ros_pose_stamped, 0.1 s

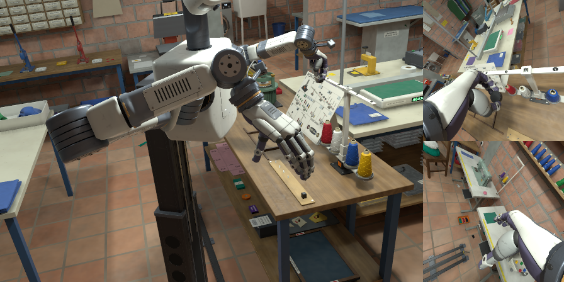R 358 -420 561, 0 -1 -100, 96 -29 0, 96, tips 15 -12 123, 21 106 124, 4 106 125, -13 107 122, -28 104 102. L 376 539 432, 2 0 -100, -36 -93 -1, 21, tips 14 -28 124, 24 -63 125, 6 -63 124, -10 -43 56, -22 -42 51. Base. Camera 471 -1135 976, -31 84 -44, 95 30 -10
right_pose: {position: {x: 0.3578, y: -0.4196, z: 0.5614}, orientation: {x: 0.804, y: 0.595, z: -0.002, w: 0.002}}
right_gripper: {position: 0.0960}
right_thumb: {thumb_x: 0.0150, thumb_y: -0.0120, thumb_z: 0.1231}
right_index: {index_x: 0.0211, index_y: 0.1057, index_z: 0.1242}
right_middle: {middle_x: 0.0040, middle_y: 0.1063, middle_z: 0.1253}
right_ring: {ring_x: -0.0125, ring_y: 0.1067, ring_z: 0.1216}
right_little: {little_x: -0.0281, little_y: 0.1044, little_z: 0.1022}
left_pose: {position: {x: 0.3759, y: 0.5389, z: 0.4325}, orientation: {x: -0.983, y: 0.184, z: -0.009, w: 0.003}}
left_gripper: {position: 0.0206}
left_thumb: {thumb_x: 0.0143, thumb_y: -0.0278, thumb_z: 0.1242}
left_index: {index_x: 0.0238, index_y: -0.0634, index_z: 0.1253}
left_middle: {middle_x: 0.0064, middle_y: -0.0633, middle_z: 0.1245}
left_ring: {ring_x: -0.0098, ring_y: -0.0429, ring_z: 0.0560}
left_little: {little_x: -0.0220, little_y: -0.0419, little_z: 0.0511}
base: {forward: 0.0000, left: 0.0000, turn_left: 0.000}

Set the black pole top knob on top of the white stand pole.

right_pose: {position: {x: 0.3585, y: -0.4196, z: 0.5609}, orientation: {x: 0.804, y: 0.595, z: -0.002, w: 0.002}}
right_thumb: {thumb_x: 0.0149, thumb_y: -0.0120, thumb_z: 0.1231}
left_pose: {position: {x: 0.4317, y: 0.5368, z: 0.4385}, orientation: {x: -0.976, y: 0.219, z: -0.014, w: 0.004}}
left_gripper: {position: 0.0057}
left_thumb: {thumb_x: 0.0163, thumb_y: -0.0438, thumb_z: 0.1200}
left_index: {index_x: 0.0223, index_y: -0.0545, index_z: 0.1226}
left_middle: {middle_x: 0.0062, middle_y: -0.0565, middle_z: 0.1219}
left_ring: {ring_x: -0.0099, ring_y: -0.0431, ring_z: 0.0558}
left_little: {little_x: -0.0215, little_y: -0.0413, little_z: 0.0513}
base: {forward: -0.0001, left: 0.0001, turn_left: 0.000}
